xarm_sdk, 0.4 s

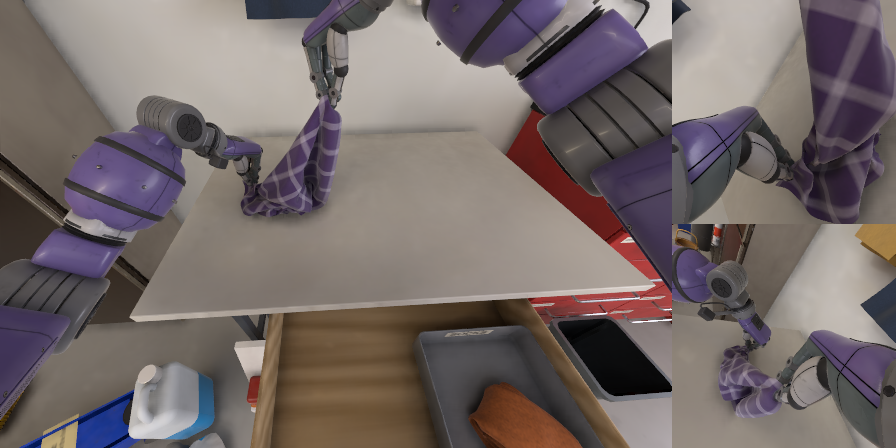R 612 13 371, 0 -1 -100, 60 80 -1, 0, tips 13 40 124, 23 49 125, 4 48 125, -12 47 122. L 665 209 171, 17 11 -98, -84 53 -9, 0, tips 12 -37 126, 20 -47 124, 3 -48 126, -12 -47 122. Base. Head 0 46. Camera 191 0 498, 70 0 -72, 0 -100 0
right.set_servo_cartesian([612.2, 13.3, 370.9, -179.6, 0.0, 143.4])
right.set_gripper_position(0)
right.move_thumb(13.2, 40.3, 124.1)
right.move_index(22.7, 48.9, 125.1)
right.move_middle(3.9, 47.9, 124.7)
right.move_ring(-12.4, 47.0, 121.5)
left.set_servo_cartesian([665.0, 209.0, 171.0, -174.8, 10.3, -121.5])
left.set_gripper_position(0)
left.move_thumb(12.0, -37.0, 125.8)
left.move_index(19.9, -47.3, 124.5)
left.move_middle(2.9, -47.6, 125.8)
left.move_ring(-12.4, -46.6, 121.5)
base.move(0.0, 0.0, 0.0)
head.move(0.0, 45.9)

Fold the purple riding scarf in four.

right.set_servo_cartesian([619.7, -0.9, 379.9, -179.5, 0.0, 143.4])
right.move_thumb(16.6, 53.9, 119.4)
right.move_index(20.3, 39.2, 120.9)
right.move_middle(4.2, 46.5, 123.9)
left.set_servo_cartesian([661.3, 199.0, 223.9, -174.9, 10.2, -121.6])
left.move_thumb(15.9, -50.0, 122.8)
left.move_index(20.8, -43.2, 123.4)
left.move_middle(4.6, -44.4, 124.8)
left.move_ring(-12.5, -46.6, 121.5)
base.move(-0.2, -0.1, 0.0)
head.move(0.1, 45.9)
